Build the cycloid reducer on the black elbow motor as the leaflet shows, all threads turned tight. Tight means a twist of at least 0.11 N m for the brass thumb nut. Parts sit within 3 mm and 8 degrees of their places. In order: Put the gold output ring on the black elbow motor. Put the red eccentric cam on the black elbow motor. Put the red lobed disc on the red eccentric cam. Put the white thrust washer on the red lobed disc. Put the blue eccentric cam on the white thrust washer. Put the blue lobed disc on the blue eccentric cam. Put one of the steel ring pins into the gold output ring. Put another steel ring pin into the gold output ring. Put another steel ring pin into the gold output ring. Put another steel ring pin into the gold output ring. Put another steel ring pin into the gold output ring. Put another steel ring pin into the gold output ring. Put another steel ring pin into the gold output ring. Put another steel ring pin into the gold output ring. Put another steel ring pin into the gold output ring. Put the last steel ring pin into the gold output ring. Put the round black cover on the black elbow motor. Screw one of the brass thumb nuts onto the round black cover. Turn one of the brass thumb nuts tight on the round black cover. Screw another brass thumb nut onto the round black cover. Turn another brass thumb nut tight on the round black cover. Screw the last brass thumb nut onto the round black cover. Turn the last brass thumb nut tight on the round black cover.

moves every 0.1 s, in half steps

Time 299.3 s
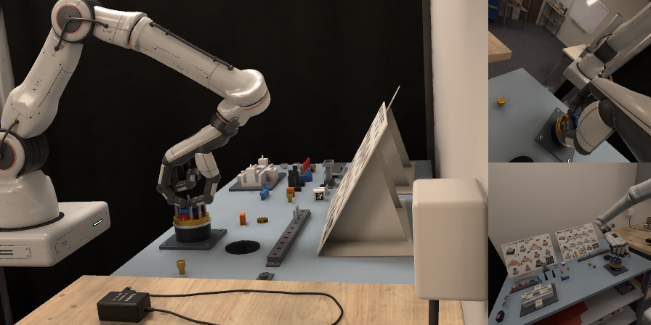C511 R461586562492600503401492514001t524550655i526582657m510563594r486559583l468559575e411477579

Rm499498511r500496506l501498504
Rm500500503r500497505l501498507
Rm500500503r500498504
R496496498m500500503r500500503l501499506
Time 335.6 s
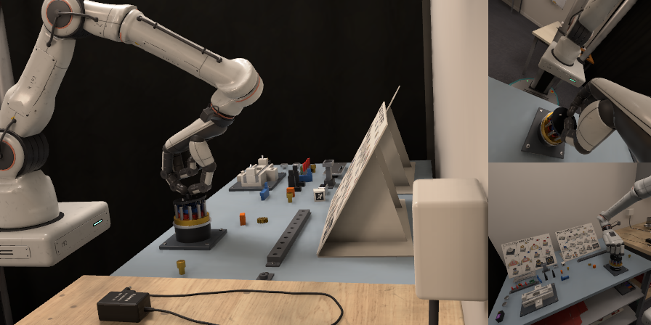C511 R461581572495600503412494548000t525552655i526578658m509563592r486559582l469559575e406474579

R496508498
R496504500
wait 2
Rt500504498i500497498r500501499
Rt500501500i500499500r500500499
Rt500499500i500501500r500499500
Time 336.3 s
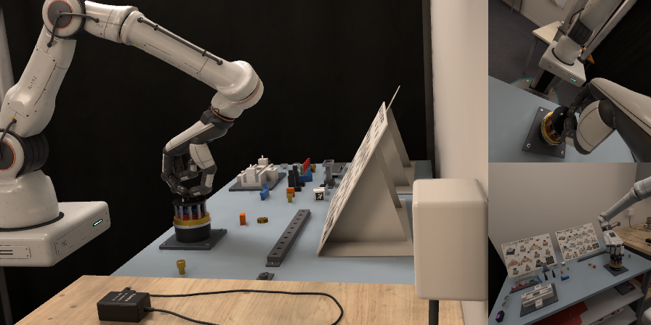C511 R461582572495600503412494548000t524551655i526578657m509563591r486560582l469559574e406474579

Rt500499500i500502500r500499500
Rt500498500i500503500
Rt500497500i500503500
Rt500495500i499504500
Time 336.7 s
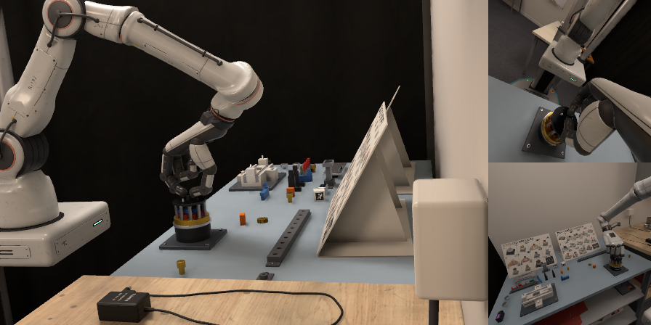C511 R461582572495600503412494548001t524550654i526581657m509563592r486559582l469559574e406474579

Rt500494501
Ri500502500
Rt500495502
hold
R499498497
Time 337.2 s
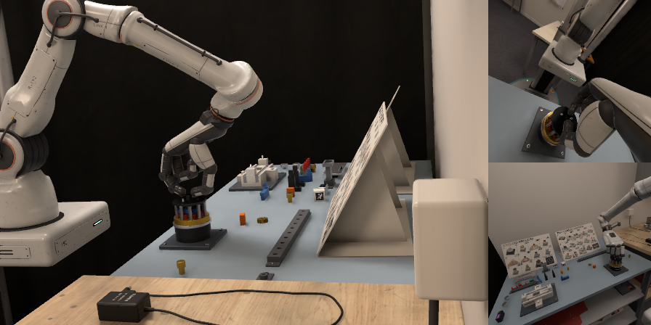C511 R461582572495600503412494548006t525546654i526584657m509563592r486559582l469559574e406474579

R499494497
R498484499
R497474501t500501500i499501500m500499503r500500502l500499502
R497470501t500505499m500499508r500499503l501497504
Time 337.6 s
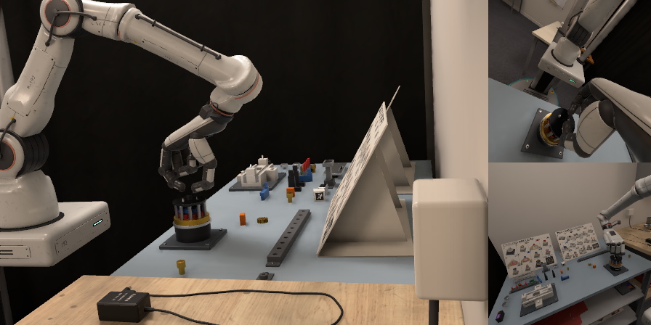C511 R461578572495600503412494548008t524544656i526584657m509562593r486559583l469558575e405473579

R498472499499500502500m500500509r500499509l501497505
R498482499m500500509r500499507l501497504
Rm500500506r500499506l501498504
Rm500500503l500500503
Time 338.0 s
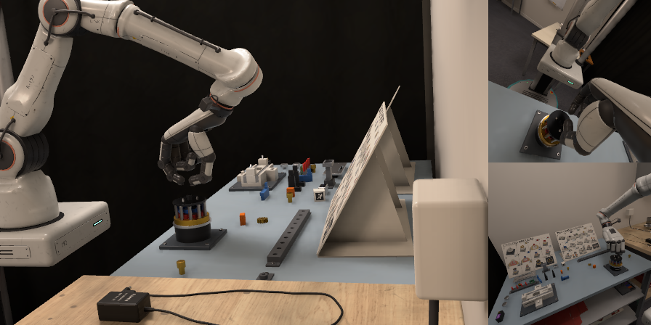C511 R461575572495600503412494548003t525548655i525585657m509561603r486557591l470554581e404473580

Rm500500502r500500503l500500502
R498494499t500497500i500503500l500501502
R498470495
R496450485l500501502
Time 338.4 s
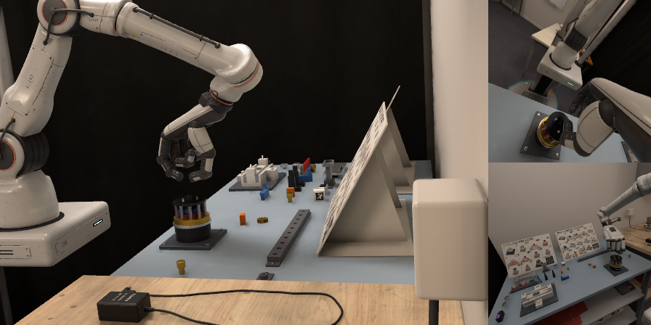C511 R461571571495600503412494548007t524546655i525588657m509561605r486557594l470555584e403472580

R494466452499498497500
R493498414498496499500m500500501
R493526395
R491540394500498500500
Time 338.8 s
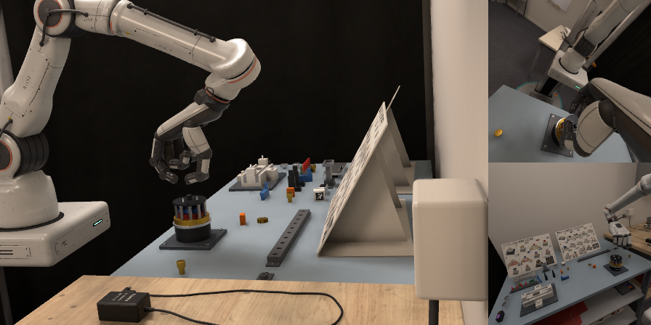C511 R460572553495600503412494546008t524545655i525588657m509561605r486557594l470556585e403473575

R491546394i500500499
R491544394498498499500
R491550398496496498500
R492554407
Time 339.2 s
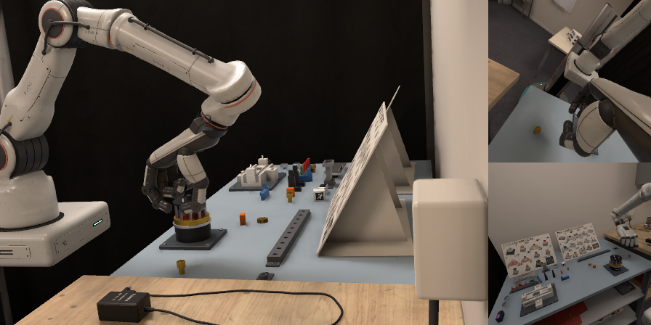C511 R458582531495600503411495545008t525545655i525588656m509561606r486557594l470556585e409479564

R494560439496498498500
R496560468
R498536490
hold
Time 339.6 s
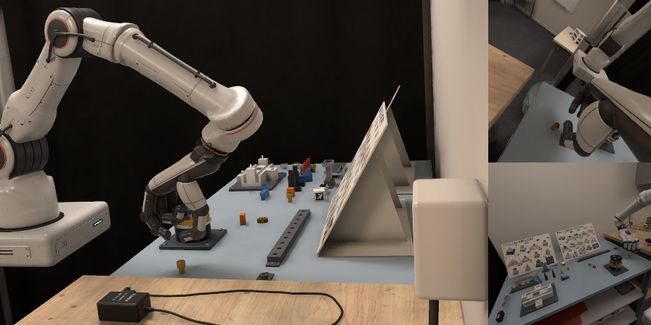C511 R458592524495600502410495544008t525545655i525588656m509561606r486557594l470556585e413485559

R497498501499498497500
hold
R500502500
R503516493
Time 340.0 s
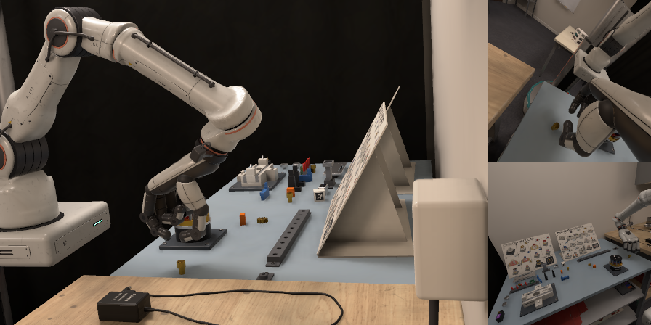C511 R458593524496600502410496544008t525545655i525588656m509561606r486557594l470556585e413484559

R506532485
R506546487
R503552493
R499542497498498499500
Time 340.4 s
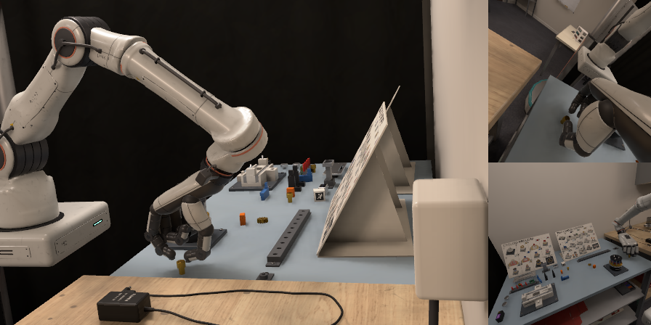C511 R460603521496600502410495544008t525545655i525588656m509561606r486557594l470556585e417490556

R498528499
R499512502
hold
hold
hold
